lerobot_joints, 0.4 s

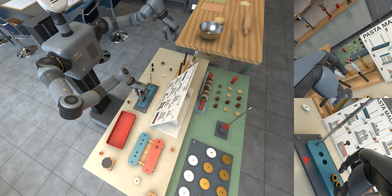R joints 80 46 -99 124 28 -73 85, 503 8 69, 15 -21 -97, 91 41 6, 19, tips 17 22 124, 26 70 125, 6 44 74, -13 40 66. L joints 37 71 -7 119 60 -100 51, 561 338 328, 0 0 -100, -97 -26 0, 19, tips 17 -21 123, 26 -71 125, 6 -44 75, -13 -40 67. Torso joints 616. Base. Camera 799 -430 857, -27 46 -85, 89 44 -5
{"right_j1.pos": 80.4, "right_j2.pos": 46.0, "right_j3.pos": -99.4, "right_j4.pos": 123.6, "right_j5.pos": 28.1, "right_j6.pos": -72.6, "right_j7.pos": 84.8, "right_grip.pos": 20, "right_thumb_x.pos": 17.2, "right_thumb_y.pos": 21.8, "right_thumb_z.pos": 124.1, "right_index_x.pos": 25.6, "right_index_y.pos": 70.1, "right_index_z.pos": 125.0, "right_middle_x.pos": 5.6, "right_middle_y.pos": 44.0, "right_middle_z.pos": 74.2, "right_ring_x.pos": -13.1, "right_ring_y.pos": 40.1, "right_ring_z.pos": 66.2, "left_j1.pos": 37.4, "left_j2.pos": 70.5, "left_j3.pos": -7.4, "left_j4.pos": 118.9, "left_j5.pos": 59.7, "left_j6.pos": -100.3, "left_j7.pos": 51.0, "left_grip.pos": 20, "left_thumb_x.pos": 17.3, "left_thumb_y.pos": -21.3, "left_thumb_z.pos": 123.4, "left_index_x.pos": 25.7, "left_index_y.pos": -70.7, "left_index_z.pos": 124.8, "left_middle_x.pos": 5.6, "left_middle_y.pos": -43.9, "left_middle_z.pos": 74.9, "left_ring_x.pos": -13.1, "left_ring_y.pos": -39.8, "left_ring_z.pos": 67.1, "t1.pos": 615.6, "forward.pos": 0.0, "left.pos": 0.0, "turn_left.pos": 0.0}

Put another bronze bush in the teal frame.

{"right_j1.pos": 79.1, "right_j2.pos": 53.6, "right_j3.pos": -98.3, "right_j4.pos": 126.8, "right_j5.pos": 30.1, "right_j6.pos": -53.7, "right_j7.pos": 73.1, "right_grip.pos": 20, "right_thumb_x.pos": 17.2, "right_thumb_y.pos": 21.3, "right_thumb_z.pos": 123.5, "right_index_x.pos": 25.5, "right_index_y.pos": 70.1, "right_index_z.pos": 125.0, "right_middle_x.pos": 5.6, "right_middle_y.pos": 44.0, "right_middle_z.pos": 75.1, "right_ring_x.pos": -13.3, "right_ring_y.pos": 40.3, "right_ring_z.pos": 65.7, "left_j1.pos": 37.5, "left_j2.pos": 70.5, "left_j3.pos": -7.4, "left_j4.pos": 118.9, "left_j5.pos": 59.7, "left_j6.pos": -100.4, "left_j7.pos": 51.0, "left_grip.pos": 20, "left_thumb_x.pos": 17.2, "left_thumb_y.pos": -21.3, "left_thumb_z.pos": 123.4, "left_index_x.pos": 25.5, "left_index_y.pos": -71.1, "left_index_z.pos": 124.5, "left_middle_x.pos": 5.6, "left_middle_y.pos": -44.2, "left_middle_z.pos": 74.9, "left_ring_x.pos": -13.0, "left_ring_y.pos": -39.8, "left_ring_z.pos": 66.5, "t1.pos": 615.2, "forward.pos": 0.0, "left.pos": 0.0, "turn_left.pos": 0.0}
